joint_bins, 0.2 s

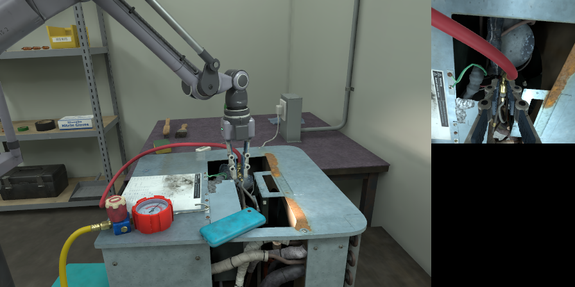R joints -31 58 134 0 89 114, 494 297 8, 1 0 -100, 99 13 1, 15. Camera 418 -401 332, 2 94 -33, 100 -4 -5

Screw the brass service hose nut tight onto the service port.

118 111 161 105 87 141 26
